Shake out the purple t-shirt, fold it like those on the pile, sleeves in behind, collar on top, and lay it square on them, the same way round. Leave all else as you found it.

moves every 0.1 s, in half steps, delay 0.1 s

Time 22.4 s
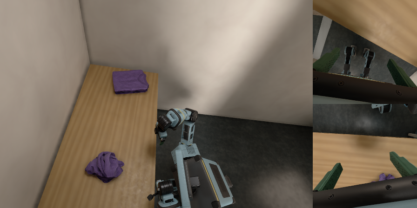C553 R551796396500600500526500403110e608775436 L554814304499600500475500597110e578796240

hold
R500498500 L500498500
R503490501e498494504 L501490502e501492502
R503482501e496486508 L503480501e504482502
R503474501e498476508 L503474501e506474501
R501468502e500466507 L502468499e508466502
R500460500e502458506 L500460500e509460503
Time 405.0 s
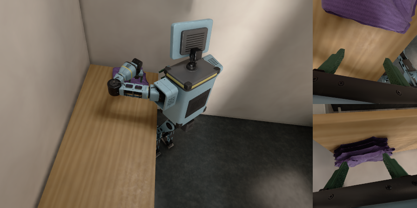C553 R563833592419555480524500403080e679806574 L500799531500600500597500523090e465747461

R514484500 L498420508e501466504
R513484501 L498420508503500501500e501466509
R513482501 L498422511e502464511
R513484501 L498424511
R512482500 L497420514503500501500
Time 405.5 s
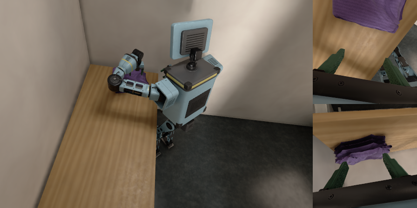C553 R567828593419555480524500403080e683803575 L500777533500600503597500523090e465737463

R513486498 L498424516503500501500
R513486501 L497424514503500501500
R509488499 L497440514
R504492499 L497458509e505468508
L499478506501500502500e504474499
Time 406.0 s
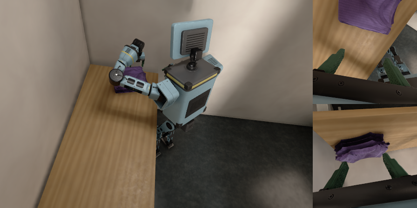C553 R570824592419555480524500403080e686800576 L499758536500600504597499523090e467728467

hold
R500498500
R502502499
hold
hold
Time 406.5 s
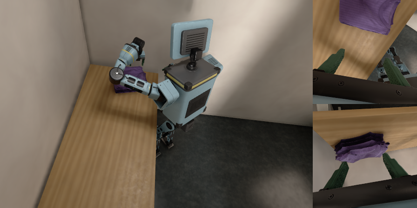C553 R570824592419555480524500403080e686800576 L499756537499600505597500523090e467725467

hold
hold
hold
hold
hold
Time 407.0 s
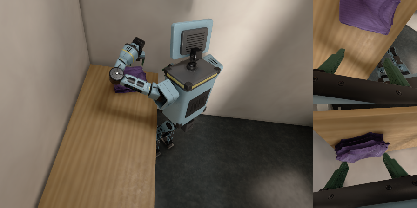C553 R570824592419555480524500403080e686800576 L499756537499600505597500523090e467725467

hold
hold
hold
hold
hold
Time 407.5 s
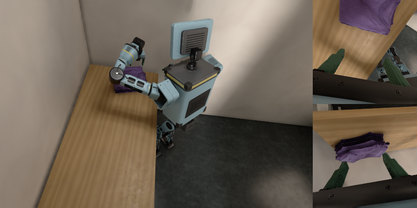C553 R570824592419555480524500403080e686800576 L499756537499600505597500523090e467725467

done
